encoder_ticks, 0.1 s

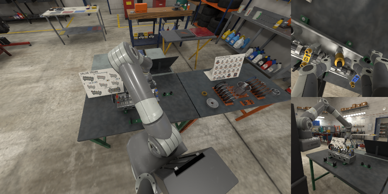R joints -13 49 -42 100 27 56 17, 596 -172 204, 0 0 -100, 17 -99 0, 25, tips 0 -25 175, 30 95 177, 0 23 177, -30 99 175. Torso joints 901. Base. Head -26 55. Camera 5 125 959, 52 -25 -82, -44 -90 0
1900,2601,1574,3185,2355,2688,2241,25,0,-25,175,30,95,177,0,23,177,-30,99,175,901,0,0,2048,1749,2672

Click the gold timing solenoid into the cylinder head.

1908,2615,1586,3184,2372,2670,2238,10,0,-3,166,30,94,177,0,-10,162,-30,100,175,901,0,0,2048,1750,2673
